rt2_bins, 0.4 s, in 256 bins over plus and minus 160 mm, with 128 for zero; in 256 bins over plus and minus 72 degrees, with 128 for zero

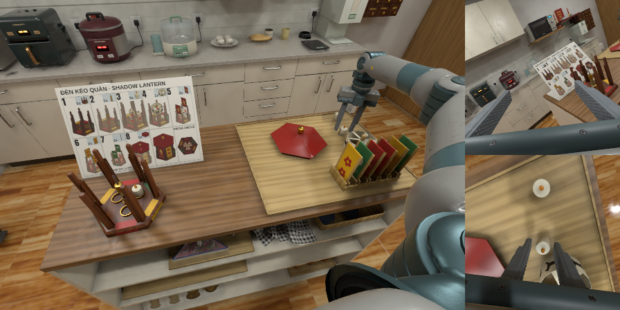R 537 -772 41, -5 5 -100, -71 -70 0, 44. L 465 473 293, 75 -66 -7, -64 -70 -32, 128. Base. Head -28 45. Camera 126 -39 581, 63 -33 -70, -46 -89 0

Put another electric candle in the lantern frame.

0 128 128 127 128 128 128 168 128 128 128 128 128 128 0 128 128 128 128 128
